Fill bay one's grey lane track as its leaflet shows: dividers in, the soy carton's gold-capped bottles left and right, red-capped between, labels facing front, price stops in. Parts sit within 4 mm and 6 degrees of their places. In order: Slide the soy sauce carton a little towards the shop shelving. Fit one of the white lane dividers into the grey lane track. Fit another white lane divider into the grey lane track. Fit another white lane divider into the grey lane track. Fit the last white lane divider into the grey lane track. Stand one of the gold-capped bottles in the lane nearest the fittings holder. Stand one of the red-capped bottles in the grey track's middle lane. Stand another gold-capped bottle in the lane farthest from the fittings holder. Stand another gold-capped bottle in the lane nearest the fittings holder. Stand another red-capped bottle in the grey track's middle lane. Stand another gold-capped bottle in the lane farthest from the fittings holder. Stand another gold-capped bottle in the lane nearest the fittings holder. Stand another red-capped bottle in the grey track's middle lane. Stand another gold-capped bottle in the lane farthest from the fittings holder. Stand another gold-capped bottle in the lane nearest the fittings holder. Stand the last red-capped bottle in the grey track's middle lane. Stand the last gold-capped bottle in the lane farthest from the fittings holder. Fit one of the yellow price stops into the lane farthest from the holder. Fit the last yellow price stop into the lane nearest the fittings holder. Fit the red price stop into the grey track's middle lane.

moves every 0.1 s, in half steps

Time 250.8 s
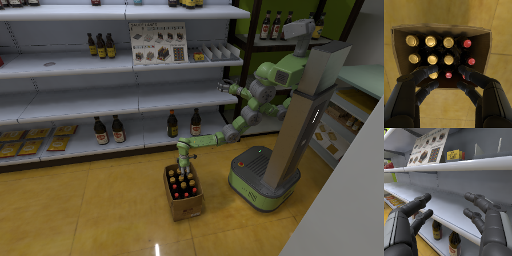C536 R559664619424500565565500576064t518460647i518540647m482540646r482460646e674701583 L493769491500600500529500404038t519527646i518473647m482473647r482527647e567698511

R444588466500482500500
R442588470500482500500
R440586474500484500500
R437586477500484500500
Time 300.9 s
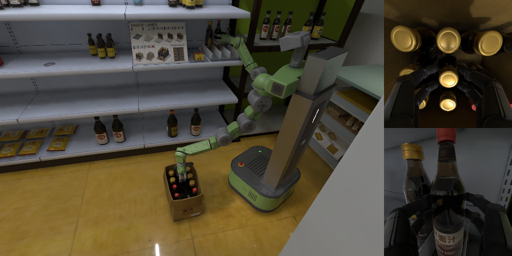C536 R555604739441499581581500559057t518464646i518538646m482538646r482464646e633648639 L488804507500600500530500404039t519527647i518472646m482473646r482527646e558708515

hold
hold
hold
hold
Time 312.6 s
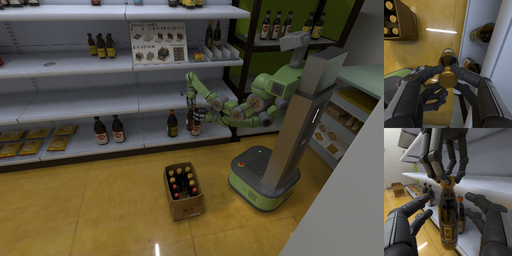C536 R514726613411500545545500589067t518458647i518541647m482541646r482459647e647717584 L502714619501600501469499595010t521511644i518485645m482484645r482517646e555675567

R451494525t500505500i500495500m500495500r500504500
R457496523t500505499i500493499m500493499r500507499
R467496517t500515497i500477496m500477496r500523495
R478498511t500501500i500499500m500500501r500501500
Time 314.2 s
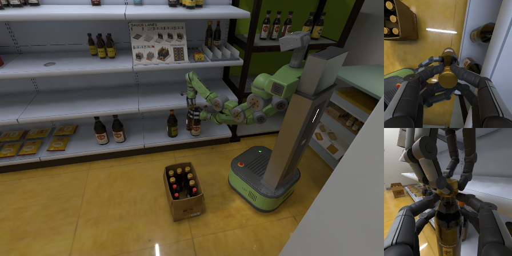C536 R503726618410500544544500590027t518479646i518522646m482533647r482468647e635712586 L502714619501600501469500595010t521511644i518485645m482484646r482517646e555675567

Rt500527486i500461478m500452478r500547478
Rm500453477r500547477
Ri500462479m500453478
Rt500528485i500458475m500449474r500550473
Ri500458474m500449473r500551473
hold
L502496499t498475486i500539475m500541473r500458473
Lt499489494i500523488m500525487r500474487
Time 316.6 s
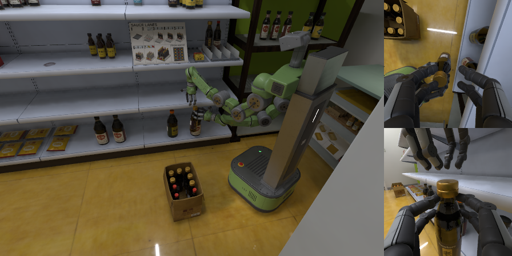C536 R513725614410500544544500590024t518481645i518520645m482532646r482470646e647717584 L501705616500600501466499594039t518527647i518473647m482473647r482528647e555666566

R581432488501508502500 L492550437500474500500
R563408510501510502500 L487562425498468501500
R547394526501514502500 L486568418498464501500
R540392532501514502500 L485570416500464500500
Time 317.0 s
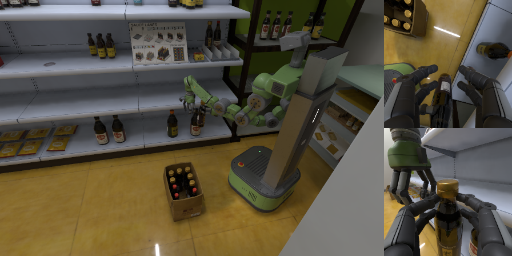C536 R527708615414501551551500586024t518481645i518520645m482532646r482470646e658718583 L498718601500600501446499584039t518527647i518473647m482473647r482528647e557678556

R540394532500514500500 L487570415500464500500
R542392532501516502500e496490501 L487570415498464501500
R542392532501516502500e490488500 L487570415497464500500
R541392531498516501500e483484501 L487568415499462498500
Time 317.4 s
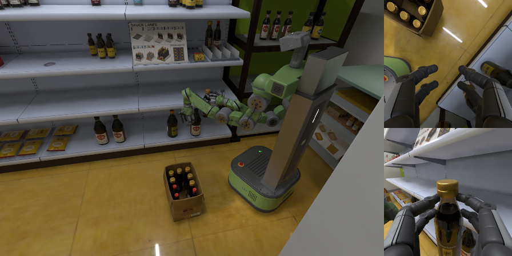C536 R536687622419501559559500581024t518481645i518520645m482532646r482470646e658716583 L495734583500600500425500566039t518527647i518473647m482473647r482528647e560689545

R540390532500516503500e478476502 L484568415500462500500
R541394531501516502500e473476502 L485568416498462501500
R542394532500516500500e468472503 L486566418498462501500
R542394532500516500500e461468503 L486566418498462501500
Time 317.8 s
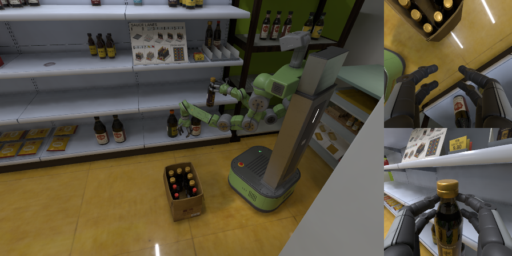C536 R544666629426502568568500574024t518481645i518520645m482532646r482470646e653710584 L491749565501600500409501542039t518527647i518473647m482473647r482528647e562697537

R542392532501516502500e459464503 L486566418500462503500
R541394531500516500500e454460507 L486564421500462503500
R541394531500518500500e448454506 L486562423498460501500
R541394531500518500500 L487560425498460501500
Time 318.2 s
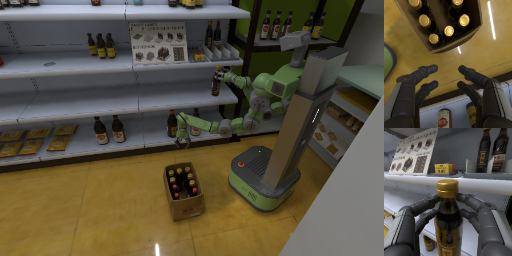C536 R553644636435502576576500565024t518481645i518520645m482532646r482470646e643702585 L488763548501600500401501515039t518527647i518473647m482473647r482528647e562702530

R541396531500518500500 L488560426498462501500
R543394530500516500500 L488558426500462503500
R543394530500516500500 L485554429500462503500
R544394531501518502500 L488552435498466501500
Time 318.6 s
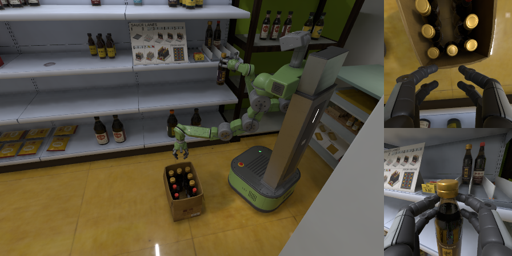C536 R562622643445503583583500555024t518481645i518520645m482532646r482470646e633688587 L485777532501600500401501486039t518527647i518473647m482473647r482528647e561705525

R542396532501518502500 L489542446500472503500
R541396531500516500500 L493528464500480503500
R543396530500516500500 L498512481498490501500
R545396530500518500500 L499502493498496501500
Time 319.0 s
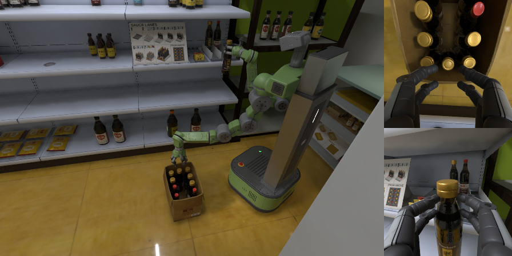C536 R569604649454504589589500546024t518481645i518520645m482532646r482470646e624671590 L483783524500600500404500471039t518527647i518473647m482473647r482528647e559705522

R551404533500516500500
R564418540501512502500t501527486i499459476
R575438544501508502500
R576464541
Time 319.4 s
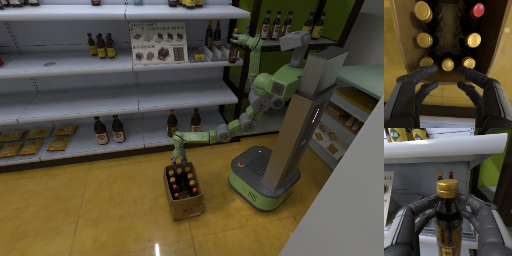C536 R583585659465504593594500535024t518481645i518520645m482532646r482470646e622657596 L483784524500600499404500471039t518527647i518473647m482473647r482528647e559706522

R565482532
R546490521
R527492511
hold
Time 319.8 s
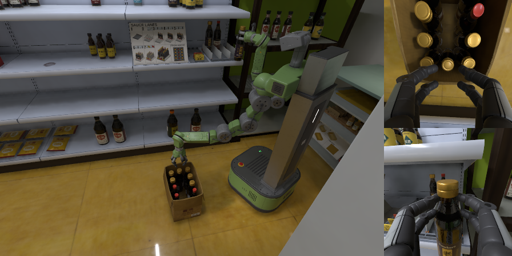C536 R593582664465504594594500535024t519481645i518520645m482532646r482470646e626656602 L483784524500600499404500471039t518527647i518473647m482473647r482528647e559706522

hold
hold
hold
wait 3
R506498498 L500498500
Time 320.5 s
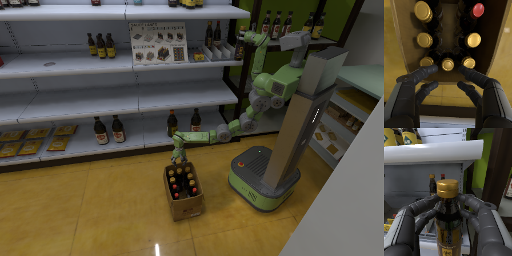C536 R593582664465504594594500535024t519481645i518520645m482532646r482470646e626656602 L483784524500600499404500471039t518527647i518473647m482473647r482528647e559706522

hold
R504496499
hold
hold
R502494509 L503506500
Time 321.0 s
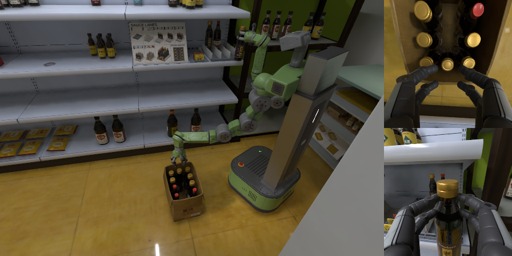C536 R593583664465504594594500535024t519481645i518520645m482532646r482470646e626656602 L483784524500600499404500471039t518527647i518473647m482473647r482528647e558705522

R501494523501498502500 L503518500
R497494544 L501536502
R491494562500496500500 L501550502501500502500
R487494575 L500550500
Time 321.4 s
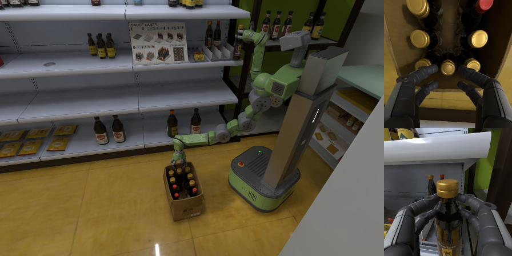C536 R591582673463504593593500537024t519481645i518520645m482531646r482470646e627655609 L483791524500600500404500471039t518527647i518473647m482473647r482528647e557706522

R484494581 L502544499
R485494582 L502538499
R485496582 L503534500
R485504582 L500526500
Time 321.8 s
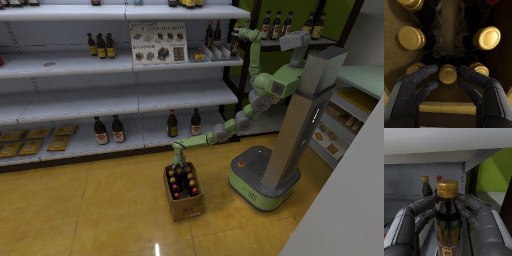C536 R586582694463504593593500537024t519481645i518520645m482531646r482470646e628653620 L483801524500600500404500471039t518527647i518473647m482473647r482528647e553706522

R484510581 L503520500
R484512581 L503510500
R485508582t500526487i500459477r500551470
R485502582
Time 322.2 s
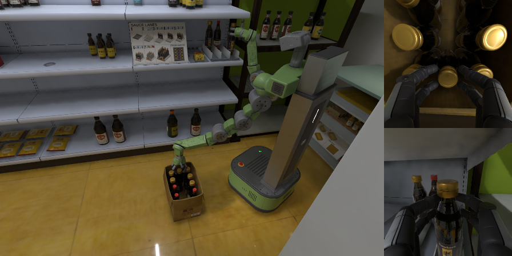C536 R582586712463505593593500537024t519481645i518520645m482531646r482470646e630652629 L483804524500600500404500471039t518527647i518473647m482473647r482528647e552705522

R487496581
R485494580
R485494580 L502498499
R486494577
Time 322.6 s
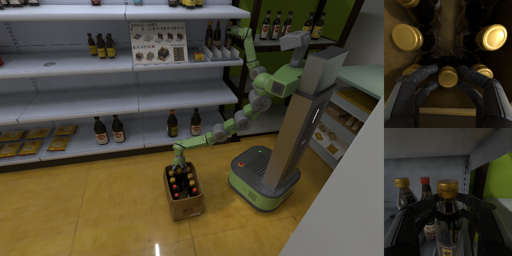C536 R578586730463505593593500537024t519481645i518520645m482532646r482470646e631647638 L483804524500600500404500471039t518527647i518473647m482473647r482528647e552705522

R486492568
R491492552
R495492538
R497494528
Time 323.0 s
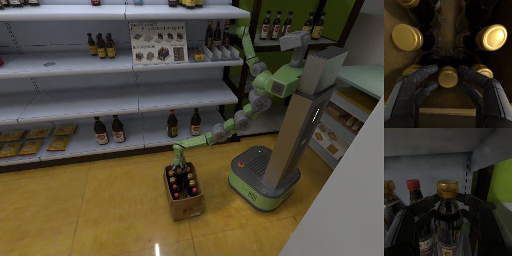C536 R575587741463505593593500537024t519481645i518520645m482532646r482470646e631641643 L483804524500600500404500471039t518527647i518473647m482473647r482528647e552705522

R498496520
R500502510
R501504502
R503500497
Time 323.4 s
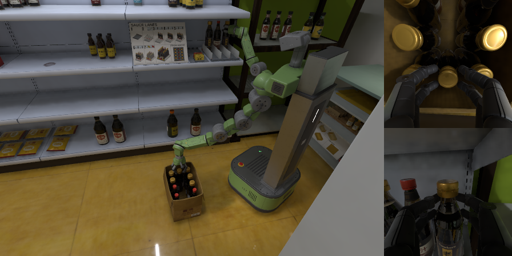C536 R575588744463504593593500537024t519481645i518520645m482532646r482470646e632641644 L483804524500600500404500471039t518527647i518473647m482473647r482528647e552705522

hold
hold
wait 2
R503502497t500514495i500478492m500471491r500530490 Lt500494500i500506500m500506500r500495500
Rt499500500i500499500m500499500r500501500 Lt500489500i500511500m500511500r500489500
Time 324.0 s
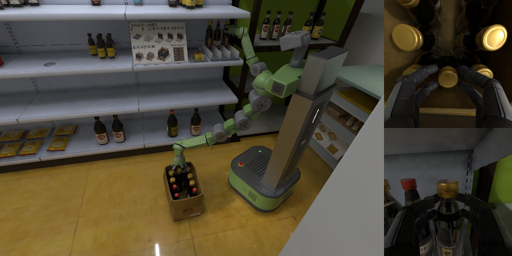C536 R575588744463504593593500537024t519481645i518520645m482532646r482470646e632641644 L483804524500600500404500471038t518527647i518473647m482473647r482528647e552705522

Rt500499500i500501500m500501500r500499500 Lt500488500i500512500m500512500r500488500
Rt500499500i500501500m500501500r500499500 Lt500499500i500502500m500502500r500498500
Rt501499500i500501500m500501500r500499500 Lt500491496i500514495m500514495r500487495
Rt500498500i500501500m500501500r500499500 Lt500479490i500530485m500530485r500472486
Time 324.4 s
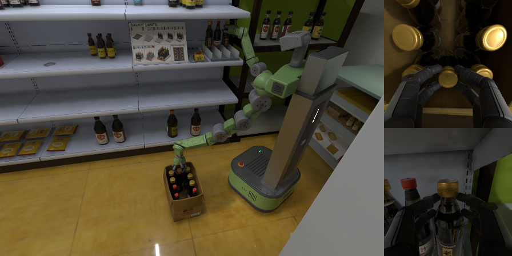C536 R575588744463503593593500537029t518478645i518523646m482535646r482467647e632641644 L483804524500600500404500471021t518519647i518481647m482481647r482519646e552705522

Rt500487500i500512500m500507500r500492500 Lt500469482i500542473m500542473r500459474
Rt500484501i500519500m500513500r500488500 Lt500471484i500539475m500539475r500460475
Rt500486501i500516500r500491500 Lt500470482i500542472m500542472r500457472
Ri500508501m500504500r500497500 Lt499470482i500543471m500542471r500457471
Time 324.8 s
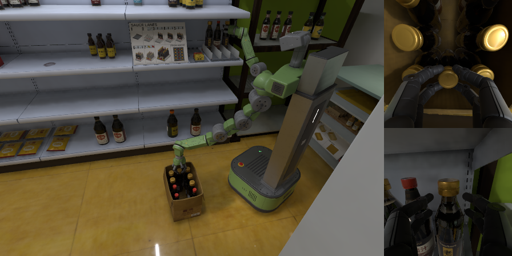C536 R574588744463504593593500537060t519463646i518539646m482545647r482457647e631641644 L483804524500600500404500471015t520515645i518484645m482485645r482517645e552705522

Rm500498500r500502500 Li500543470
Ri500499500m500495500r500503500
R506498495t500499500i500499500m500495500 L500488500
R510496484501500502500m500496500 L500478500
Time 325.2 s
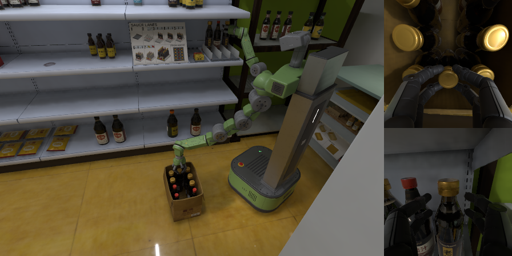C536 R575588744463504593593500537064t519461646i518540647m482542647r482459647e632642644 L483804524500600500404500471014t520515645i518484645m482485645r482517645e552706522

R518496465503500503500 L497458500500500500500
R527496444504500502500 L497438500
R530496423504500502500 L497414500
R529500406 L500400500500498500500
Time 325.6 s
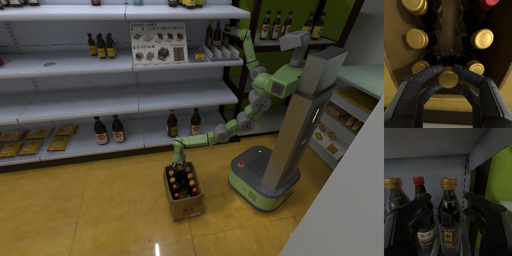C536 R578588735463501593593500537064t519460646i518540647m482540647r482459647e632649639 L483796524500600500404500471014t520515645i518484645m482485645r482517645e557706522

R528504396 L497390500500494500500
R526504390 L499386498500490500500
R525504389 L499382498500488500500
R525506389 L500382500502488499500
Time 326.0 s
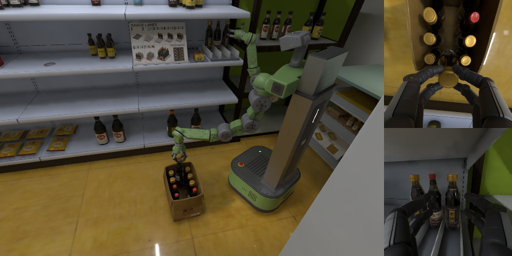C536 R583589712462500593593500538064t519460646i518540647m482540647r482460647e631658629 L483774524500600500406500466014t520515645i518484645m482485645r482517645e561703522

R523506387 L498382501502488499500
R523506387e483528442 L498382501500488500500
R523508387e485526437 L500382500499488498500e491468502
R520514390 L500380500499488498500t498470483i501543470m501542471r501457471
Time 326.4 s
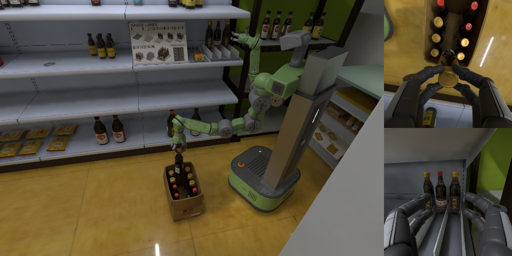C536 R587590688462500593593500538064t519460646i518540647m482540647r482460647e629665616 L483750524499600500409500458014t520515645i518484645m482485645r482517645e560696522

R511528395497498500500 L502388509502488499500i501543470m501542471r501457471
R498544403498494501500 L503396526502486499500i501543470m501542471r501457471
R484566417500490500500 L511420554500486500500i501543469m501542470r501457470e498444523
R469582437499486498500 L518448584500488500500i501543469m501542470r501457470e504458533
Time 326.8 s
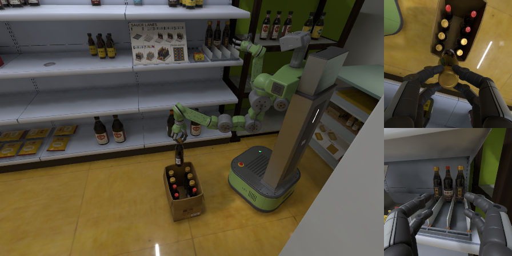C536 R587600665458499591591500542064t519460646i518540647m482540647r482460647e631675602 L484728530499600500414500448014t520514645i518484645m482485645r482517645e559686524

R461592449499484498500 L523470603502488499500i502543469m502542470r502457470e508470538
R457596455498484501500 L524478607502488499500i502543469m502542470r502457470e506472539
R457594455498484501500 L521476607500490500500i502543469m502542470r502457470
R457592455500484500500 L521476607500490500500i502543469m502542470r502457470
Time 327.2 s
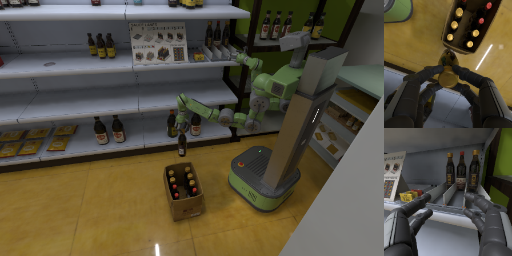C536 R578620654448500585585501552064t519460646i518540647m482540647r482460647e638691594 L488724552500600500419500441014t520515645i518484645m482485645r482517645e561680532

R457592455500482500500 L523476606502488499500i502543469m502542470r502457470
R459594456500482500500 L523476606503488500500i502543469m502542470r502457470
R459594456500484500500 L523476606501490502500i502543469m502542470r502457470
R459592456500484500500 L524476605500490500500i502543469m502542470r502457470
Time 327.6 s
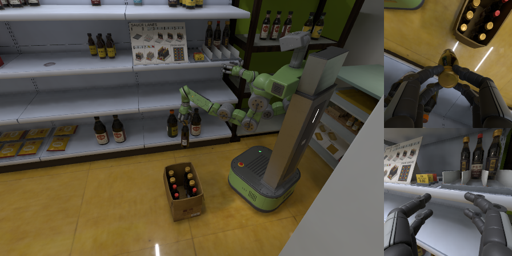C536 R568640645438500578578500562064t519460646i518540647m482540647r482460647e649704588 L493721575500600500424500435014t520515645i518484645m482485645r482517645e560675542

R457592458500484500500 L523474606500488500500t497471483i502543469m502542470r502457471
R457592458500484500500 L523476606501488502500i502543469m502542470r502457471
R457594455500484500500 L523476606503490500500i502543469m502542470r502457471
R459594456500484500500 L524476605503490500500i502543469m502542470r502457471
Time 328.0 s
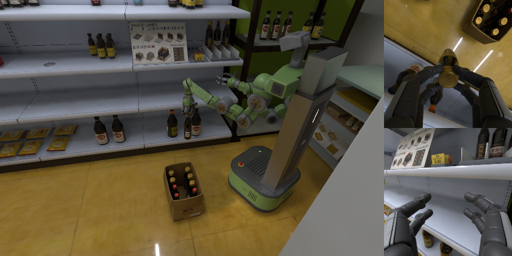C536 R558660635429500571571500571064t519460646i518540647m482540647r482460647e658713585 L497718598501600500430500429015t519515645i518484645m482485645r482516645e558669553

R457592455500484500500e520514496 L521476597501490502500i502543469m502542470r502457471e489478556
R459592456500484500500 L518478584501490502500i502543469m502542470r502457471
R457592455500484500500e519510498 L514480564i502543469m502542470r502457471e492494540
R457592455501484502500e512502498 L512484542501496502500i502543469m502542470r502457471e496498527
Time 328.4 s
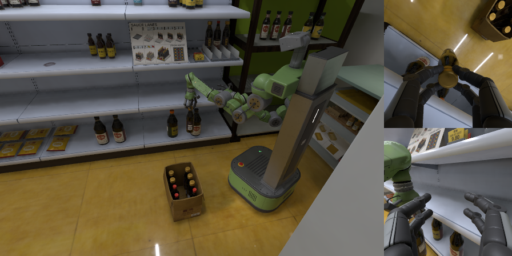C536 R548680626422501563563500578064t519460646i518540647m482540647r482460647e664717584 L501715616501600500435500424015t519515645i518484645m482485645r482516645e556665564

R459592453501484502500e513502497 L507488521i502543469m502542470r502457471e499498514
R460592455500484500500e510504500 L504490507i502543469m502542470r502457471e498496504
R459592456500486500500e502504499 Li502543469m503542470r503457471e498498501
R457594458500486500500 Li503543469m503542470r503457471
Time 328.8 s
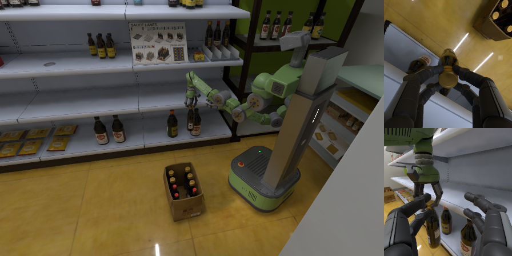C536 R538701616416500554554500584064t519460646i518540647m482540647r482460647e666717583 L502714619500600500436500424015t519515645i518484645m482485645r482516645e556665566

R454592457500486500500 Li503543469m503542470r503457471
R453590461500486500500 Li503543469m503542470r503457471
R448580475500488500500 Li503543469m503542470r503457471
R445564496498492501500 Li503543469m503542470r503457471
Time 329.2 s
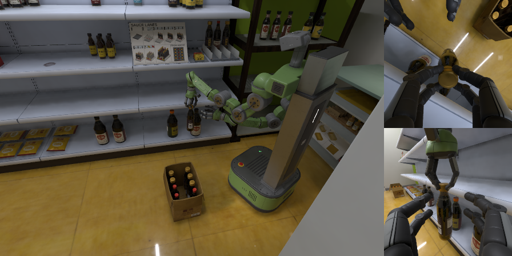C536 R527720608411500546546500589064t519460646i518540647m482540647r482460647e660719582 L502714619500600500435500424015t519515645i518484645m482485645r482516645e556665566

R451542510498496501500 Li503543469m503542470r503457471
R466522512 Li503543469m503542470r503457471
R482508510 Li503543469m503542470r503457471
Li503544469m503542470r503457471
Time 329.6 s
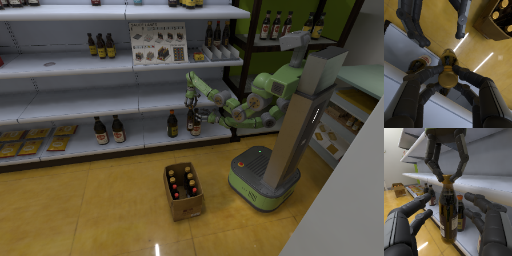C536 R519727610411500545545501589064t519460646i518540647m482540647r482460647e652718583 L501714619500600500435500424015t519515645i518484645m482485645r482516645e556665566

Li503544469m503542470r503457471
Li503544469m503542470r503457471
R501498502 Li503544469m503542470r503457471
Li503544468m503542470r503457470
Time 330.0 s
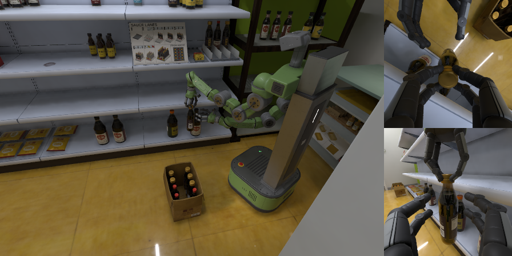C536 R519727610411500545545501589064t519460646i518540647m482540647r482460647e652718583 L502714619500600500435500424015t519515645i518484645m482485645r482516645e556665566

Li503544468m503542470r503457470
Li503544468m503542470r503457470
Li503544468m503542470r503457470
Li503544469m503542470r503457471
Li503544469m503542470r503457471
R500496500 Li503544469m503542470r503457471
Li503544469m503542470r503457471
Li503544469m503542470r503457471
Li503544469m503542470r503457471
Li503544469m503542470r503457471
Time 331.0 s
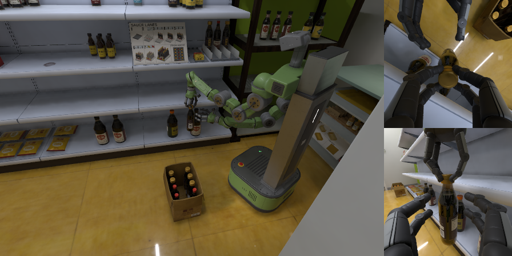C536 R518727610411500545545501589064t519460646i518540647m482540647r482460647e651718583 L502714619500600500435500424015t519515645i518484645m482485645r482516645e556665566

L502492499500498500500i503544469m503542470r504457471
L502492499500492500500i503544469m504542470r504457471
L502492499501484502500i503544468m504542470r504457470
L503492500501472502500i504544468m504542470r504457471
